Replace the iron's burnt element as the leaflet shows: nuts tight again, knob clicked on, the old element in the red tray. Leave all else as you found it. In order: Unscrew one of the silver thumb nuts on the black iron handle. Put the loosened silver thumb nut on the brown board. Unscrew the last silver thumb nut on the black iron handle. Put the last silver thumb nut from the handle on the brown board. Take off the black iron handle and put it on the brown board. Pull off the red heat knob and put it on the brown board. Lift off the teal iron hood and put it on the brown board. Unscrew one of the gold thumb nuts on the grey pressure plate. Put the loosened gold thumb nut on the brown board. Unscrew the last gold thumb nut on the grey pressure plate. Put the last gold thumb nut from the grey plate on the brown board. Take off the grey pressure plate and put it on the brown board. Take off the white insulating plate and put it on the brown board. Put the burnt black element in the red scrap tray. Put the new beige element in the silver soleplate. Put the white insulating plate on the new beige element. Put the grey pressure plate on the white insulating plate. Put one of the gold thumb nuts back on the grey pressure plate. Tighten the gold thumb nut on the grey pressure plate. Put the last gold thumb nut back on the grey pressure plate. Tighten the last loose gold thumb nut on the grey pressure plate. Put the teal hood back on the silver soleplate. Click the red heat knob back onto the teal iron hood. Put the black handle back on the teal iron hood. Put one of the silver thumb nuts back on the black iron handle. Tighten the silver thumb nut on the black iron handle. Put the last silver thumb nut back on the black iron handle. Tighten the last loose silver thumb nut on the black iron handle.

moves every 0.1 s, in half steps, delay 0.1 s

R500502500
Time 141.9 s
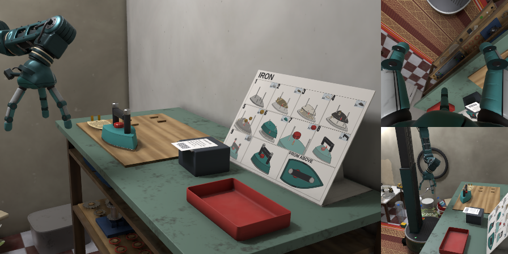C515 R402568523500600500576500565148t500416653i573542653m427542653e357517563

R518508514499502493500t500506500i495497500m505497500
R545510537497506481500t500512500i490494500m510494500
R566508558496510474500t500511500i490494500m510494500
R572508569498512471500t500509500i491495500m509495500
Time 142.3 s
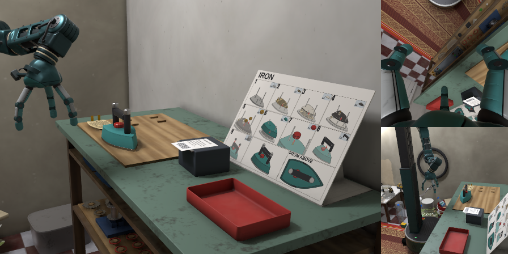C515 R408568527508600498578494563134t500425653i565538653m435538653e357517565

R571506577500514470500t500506500i491495500m509495500
R567504580502514470500t500505500i491495500m509495500
R562500582504516471500t500505500i491495500m509495500
R556500586509516471500t500507500i491495500m509495500
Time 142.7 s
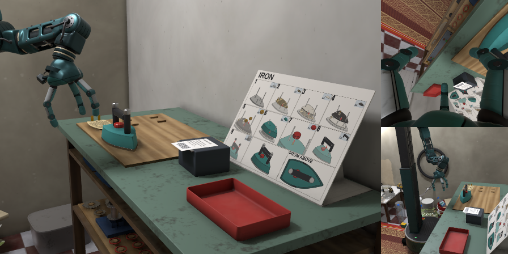C515 R424568543529596496581478555112t500433653i554531653m446531653e358518571

R549498592510516472500t500508500i490494500m509495500
R545496595511518474500t500508500i490494500m510494500
R538496598512518477500t500508500i490494500m510494500
R530496599515520481500t500508500i490494500m510494500
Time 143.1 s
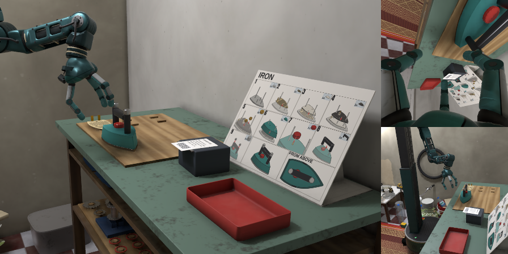C515 R434566562546589497581460542088t500443653i543525653m457525653e357519577

R522496602517520481500t500508500i489494500m511494500
R515494603518522484500t500509500i489494500m511494500
R506494604519522487500t500512500i489493500m511494500
R498496604522522490500t500512500i495497500m510494500
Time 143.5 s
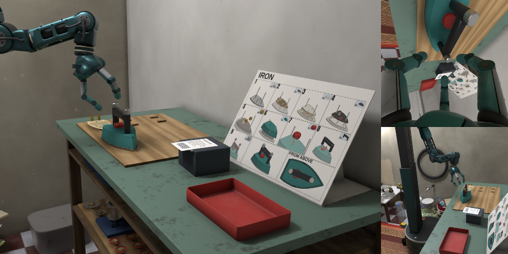C515 R439564584556583499580446524061t500454653i530518653m469518653e356519583

R489498604523522493500t500513499i495497499m505497499
R480498603521522496500t500513499i496498499m504498499
R472498602522522499500t500506498i491495497m508495497
R465500598521522503500t500517493i474485487m525486487
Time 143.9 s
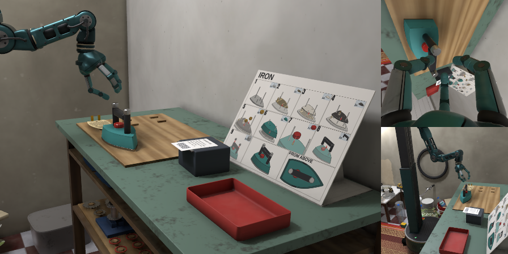C515 R436562606560580501580440502040t500470652i524514652m477513652e354520588

R458502595522520505500t500503501i500500501m499500501
R450504592520520509500t500509498i492495497m507496497
R442504586518520513500t500495504i513508506m486508506
R437504583518520514500
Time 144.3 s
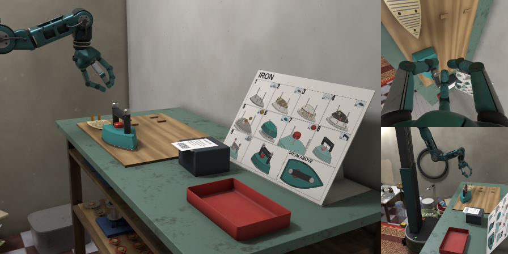C515 R427561625557582504581445482017t500479650i513507649m487507649e350521593

R430504578517518516500
R426506572514518517500
R422504568511516520500
R419504565510516522500
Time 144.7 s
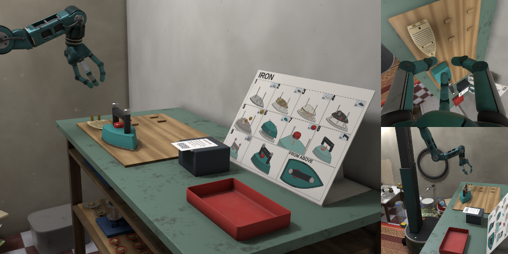C515 R412561642548588505583457465035t500474653i522513652m477513652e347521597

R415504558509516524500
R411504552506514525500
R409502547504512526500
R406500544504512526500
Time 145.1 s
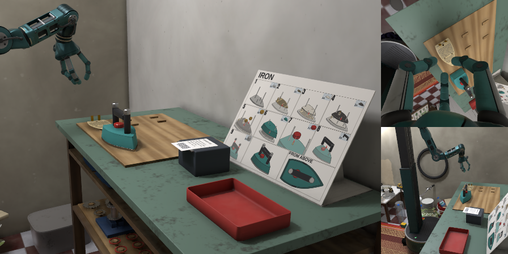C515 R393561654533594505585473454035t500474653i522513652m477513652e343522600

R405500537501512527500
R403500531499510528500
R405498526497508527500
R410496519498508525500
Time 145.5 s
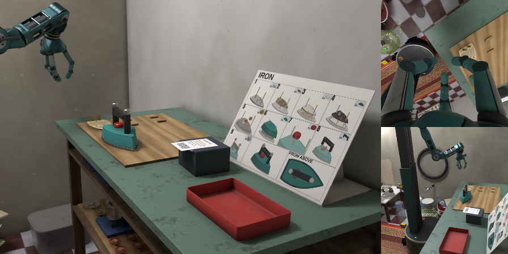C515 R373559661515599503584489447035t500474653i522513652m477513652e339522602

R424496514497506523500
R438498507496504518500
R461500504497502512500
R482504501
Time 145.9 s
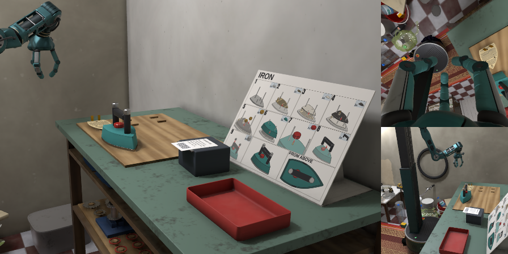C515 R357558663501600500583499444035t500474653i522513652m477513652e336523602

R497506501
hold
hold
hold
hold
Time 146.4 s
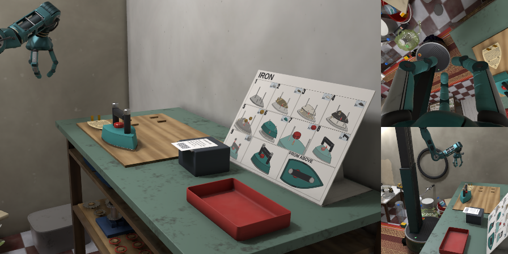C515 R356558664500600500583500444035t500474653i522513652m477513652e336523602

R502510501
hold
R500510500
hold
hold
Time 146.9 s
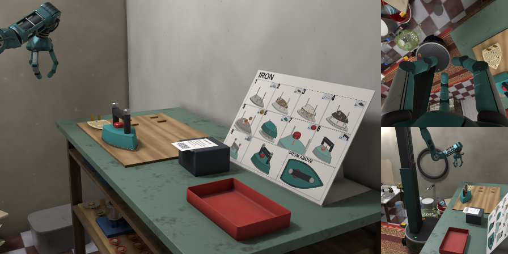C515 R356558664500600500583500444035t500474653i522513652m477513652e336523602

hold
B500500499
B500500495
B500500490
B500500484
